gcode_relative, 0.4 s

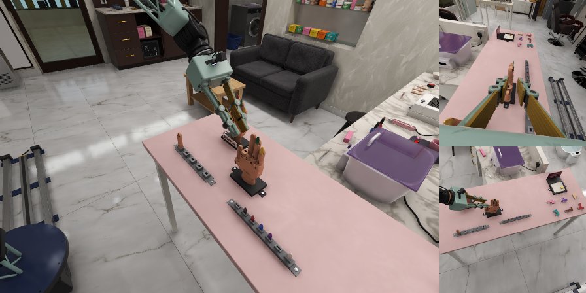R 953 -525 1027, 1 -77 -64, -100 -1 0, 27. Camera 571 -895 1395, 49 58 -65, 79 -62 3

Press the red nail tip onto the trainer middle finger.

G91 G1 X-55.3 Y-37.8 Z-26.8 A-0.4 B-0.3 C-0.1 S17.7
